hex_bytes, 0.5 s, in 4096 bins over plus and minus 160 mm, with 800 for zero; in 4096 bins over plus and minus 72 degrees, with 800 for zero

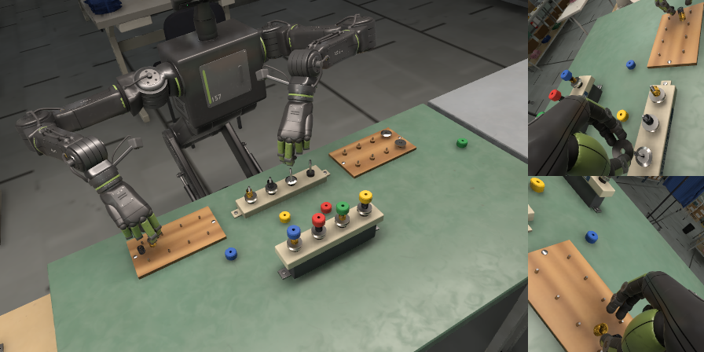R -342 684 592, 0 100 0, 73 1 -68, 25, tips 15 27 124, 24 67 125, 6 67 125, -10 40 66, -21 39 59. L 3 625 760, -2 100 4, 31 -3 95, 17, tips 15 -31 124, 24 -62 125, 6 -63 124, -10 -43 56, -22 -42 51. Base. Camera 743, -7 67 74, 100 10 0

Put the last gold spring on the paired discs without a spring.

801805800800800800BC08008008008008008008008008008008008008008008007F27C37F56718AC7F5FBD800800800800800800800800800800800800800800800800800800
